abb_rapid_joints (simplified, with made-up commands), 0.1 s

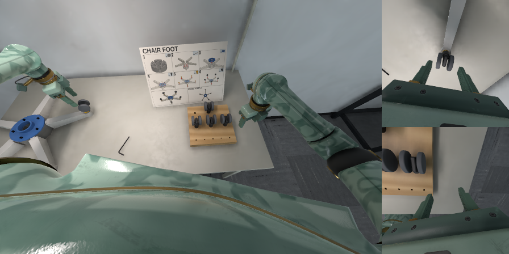R joints 48 31 -54 100 100 -135 69, 443 -187 118, -2 -9 -100, 55 -83 7, 62. L joints 66 73 -79 54 118 -84 -51, 407 652 128, 1 -1 -100, 81 58 0, 62. Torso joints 380. Base. Camera 115 12 616, 45 9 -89, 19 -98 0
T_ROB_R: MoveAbsJ [47.8,30.9,-54.3,100.3,99.8,-135.0,69.2], v10, fine, tool0;
T_ROB_R: g_MoveTo 61.8;
T_ROB_L: MoveAbsJ [65.6,73.3,-78.5,54.4,118.4,-84.1,-50.7], v10, fine, tool0;
T_ROB_L: g_MoveTo 62.3;
Set_torso [379.5];
Set_base [0.0,0.0,0.0];

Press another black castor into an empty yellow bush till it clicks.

T_ROB_R: MoveAbsJ [51.0,21.7,-55.3,91.0,97.2,-132.4,78.7], v400, fine, tool0;
T_ROB_L: MoveAbsJ [65.5,73.2,-78.5,54.3,118.5,-84.1,-50.8], v10, fine, tool0;
